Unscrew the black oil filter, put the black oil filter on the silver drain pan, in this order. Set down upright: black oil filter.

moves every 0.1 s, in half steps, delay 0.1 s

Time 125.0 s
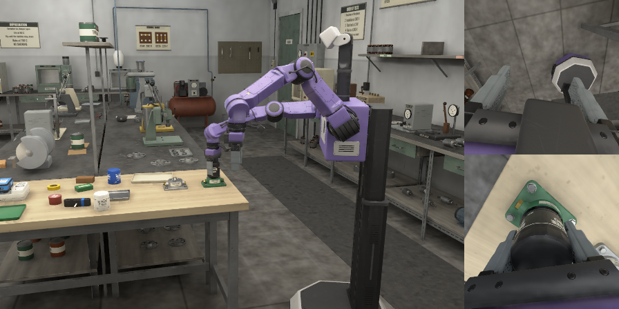C513 R478654802500600500467500405069e558574812 L508601638500600500511500599094e570516685

R500500500500346500500
R500500500500346500500
R500498500500346500500
R500498500500346500500
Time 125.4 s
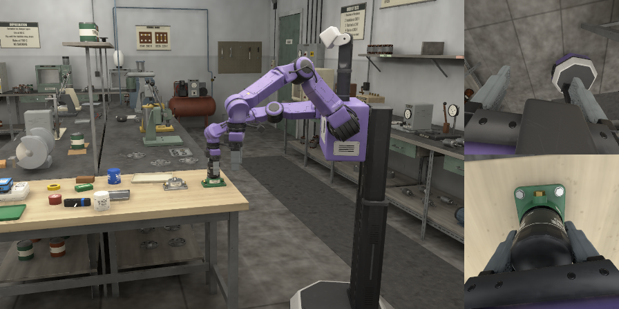C513 R478654802500600500555500416069e558575814 L508601638500600500511500599094e570516685

R500498500500346500500
R500498500500346500500
R500498500500344500500
R500498500500344500500
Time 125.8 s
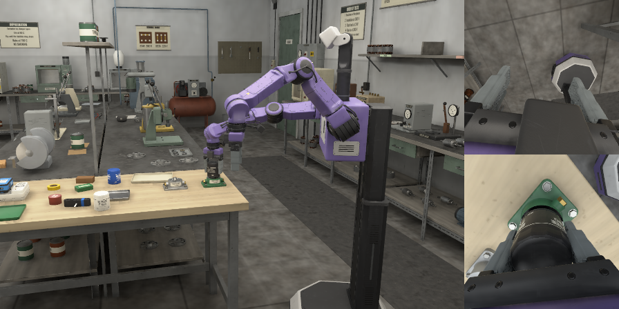C513 R478654803500600500596500473069e558576814 L508601638500600500511500599094e570516685

R500496500500344500500
R500496500498346501500e501508511
R500494500500346500500
R500494500498346501500
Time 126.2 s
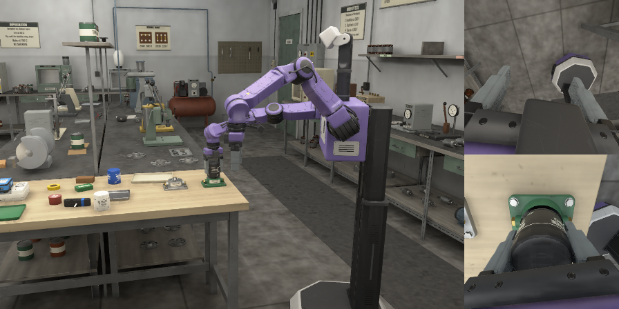C513 R478654802500600500580500560069e559577815 L508601638500600500511500599094e570516685

R500494500500346500500
R500494500500346500500
R502494499500352500500
R500496500500390500500
